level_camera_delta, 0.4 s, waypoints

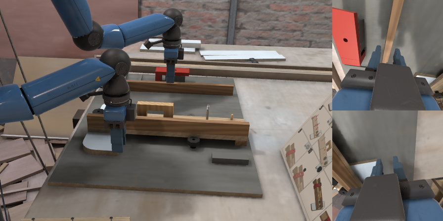R -114 532 835, 0 100 -1, -8 -1 -100, 29. L 28 538 1320, 0 100 0, -6 0 -100, 35. Base. Camera 1411, 1 46 89, 100 -2 0

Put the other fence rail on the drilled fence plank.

R500500500500500500500 L500531500500500500501 B500500500
